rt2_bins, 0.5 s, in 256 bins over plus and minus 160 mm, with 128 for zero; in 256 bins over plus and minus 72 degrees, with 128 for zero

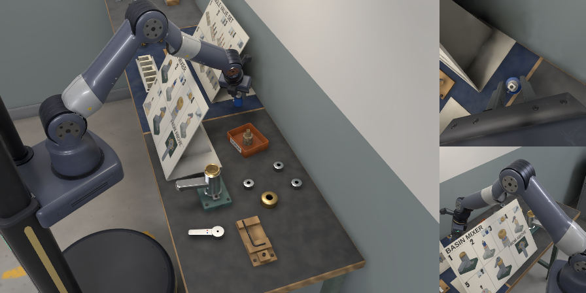R 680 -121 954, 41 17 -90, 39 -92 0, 33. Base. Camera -256 -941 1870, 51 51 -69, 70 -72 -1

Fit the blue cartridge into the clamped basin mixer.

0 73 65 158 128 128 130 255 128 128 128
